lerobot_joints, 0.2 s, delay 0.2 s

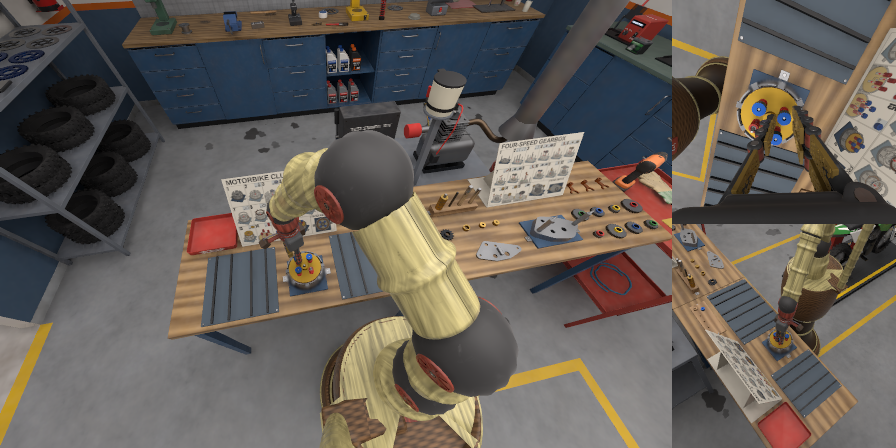R joints -29 8 37 100 0 34 96, 464 242 129, 0 0 -100, 92 38 0, 27. Torso joints 321. Base. Camera 47 181 925, 55 -11 -83, -20 -98 0
{"j1.pos": -29.0, "j2.pos": 8.3, "j3.pos": 37.2, "j4.pos": 99.9, "j5.pos": 0.1, "j6.pos": 34.1, "j7.pos": 96.4, "grip.pos": 21, "t1.pos": 321.3, "forward.pos": 0.0, "left.pos": 0.0, "turn_left.pos": 0.0}

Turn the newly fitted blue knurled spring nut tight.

{"j1.pos": -28.8, "j2.pos": 8.5, "j3.pos": 37.2, "j4.pos": 99.6, "j5.pos": 0.3, "j6.pos": 34.3, "j7.pos": 42.4, "grip.pos": 21, "t1.pos": 321.3, "forward.pos": 0.0, "left.pos": 0.0, "turn_left.pos": 0.0}
